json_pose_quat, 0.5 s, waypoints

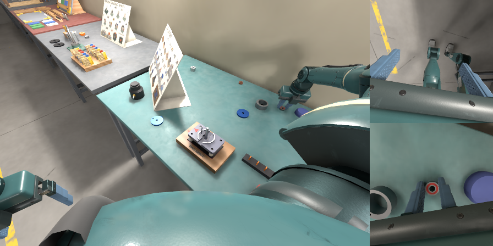R 347 -753 16, 17 -18 -97, -70 -72 1, 25. L 318 200 154, -1 0 -100, 0 -100 0, 110. Base. Head -30 48. Camera 97 -39 526, 58 -33 -74, -50 -87 0
{"right": {"position": [0.347, -0.753, 0.016], "rotation": [0.050, 0.920, -0.372, 0.112], "gripper": 0.025}, "left": {"position": [0.318, 0.200, 0.154], "rotation": [0.001, -1.000, -0.001, 0.004], "gripper": 0.110}, "base": [0.000, 0.000, 0.000], "head": [-0.524, 0.838]}

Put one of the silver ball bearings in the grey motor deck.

{"right": {"position": [0.347, -0.752, 0.031], "gripper": 0.000}}
